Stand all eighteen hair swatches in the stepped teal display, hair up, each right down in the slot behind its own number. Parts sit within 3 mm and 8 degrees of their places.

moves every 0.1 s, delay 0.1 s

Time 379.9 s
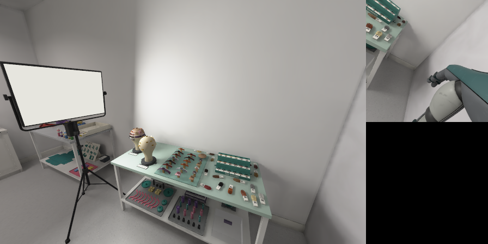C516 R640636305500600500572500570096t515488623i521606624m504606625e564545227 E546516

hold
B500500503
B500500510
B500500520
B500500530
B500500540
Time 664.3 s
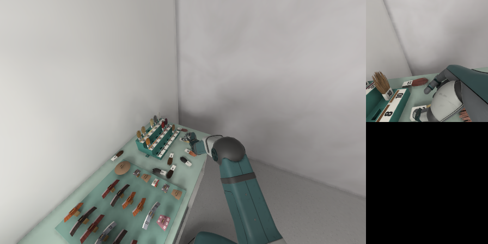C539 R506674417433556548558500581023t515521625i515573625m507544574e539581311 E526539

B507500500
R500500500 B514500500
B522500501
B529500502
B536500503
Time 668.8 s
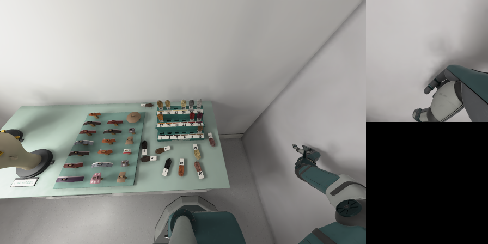C557 R672668313513556582599500484023t515521625i515573625m507544574e591574237 E589557

hold
hold
hold
R484499500497497498500t500490500i500510500
R467498500494493496500t500488500i500512500
R455498500491490493500
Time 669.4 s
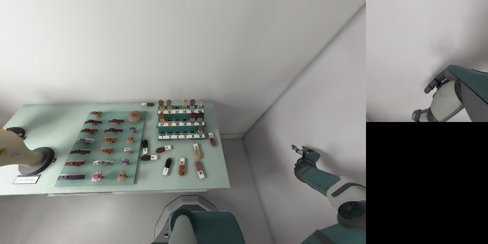C557 R665667313511559580599497489034t515514625i515581625m507544574e589571237 E589557

R449499501488487491500
R444498502486484489500
R441497503485482488500
R442498503484481487500
R445499504484481486500
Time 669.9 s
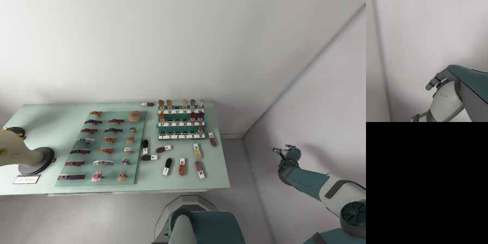C557 R636667312504577564595477521040t515509625i515585625m507544574e577560237 E589557

R448499504485481486500
R449499503486481486500
R451499503486480485500
R452499504487480485500
R453499503488480485500
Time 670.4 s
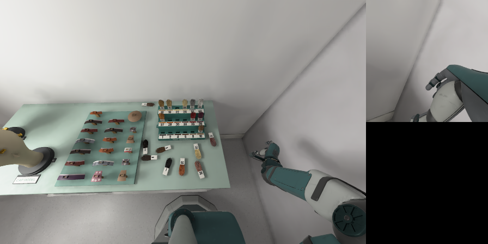C557 R611667313508590544572464560040t515509625i515585625m507544574e566552238 E589557

R454499503488480485500
R455499503489480485500
R455500502490480485500
R455500501490479485500
R455500501491479485500
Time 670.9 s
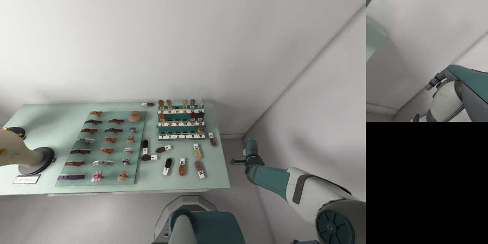C557 R588667313521593530532464588040t515509625i515585625m507544574e555548238 E589557

R454500501492479485500
R454500501493479485500
R454500500493478484500
R454501500494478484500
R453501499495478485500
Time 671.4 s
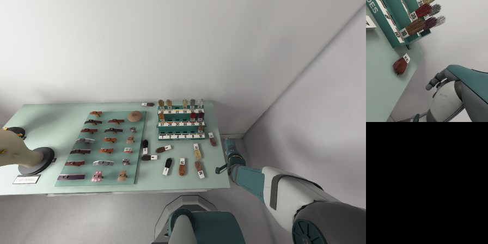C557 R564667313537588529484475596040t515509625i515585625m507544574e545545237 E589557

R452500499496478485500
R450501498496477485500
R449501498497477486500
R448501498498478487500
R449501498499479488500
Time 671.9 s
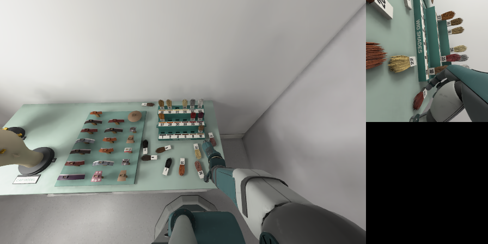C557 R539667313546578542441491581040t515509625i515585625m507544574e534544237 E589557

R453501498499481490500
R461501498499485493500
R476500499500491496500
R490500499
hold
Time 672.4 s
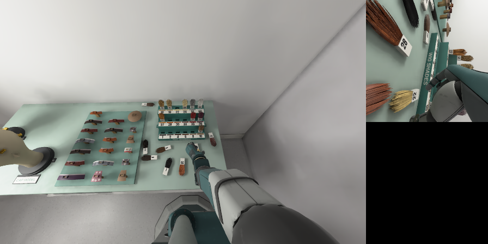C557 R523667312545573552424500565040t515509625i515585625m507544574e527544237 E589557

hold
Rt500497500i500503500
hold
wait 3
R500504499
R500508499
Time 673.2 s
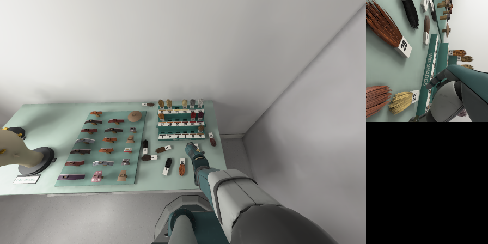C557 R523667312545573552424500565044t515506625i515588625m507544574e527544237 E589557

R500511498
R500512498501500500500
R500511499
R500509499t500504500i500494500
R500506499
